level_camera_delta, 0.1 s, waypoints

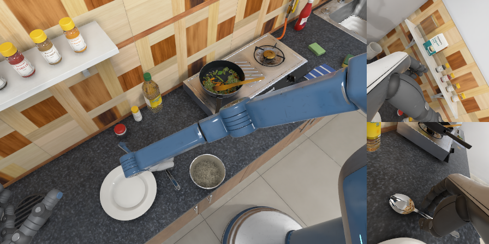R -167 1074 413, -10 99 7, 82 4 57, 28, tips 21 42 177, 34 91 178, 9 91 178, -14 57 94, -30 55 84. L -343 447 109, 15 -1 99, 97 -19 -15, 136, tips 21 15 175, 30 -148 177, 6 -149 178, -18 -150 173, -40 -147 146. Camera 1123, -4 86 51, 100 5 0

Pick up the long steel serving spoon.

R499500500500500500501t501500500i500501500m500499500r500499500l500501500 L499501500
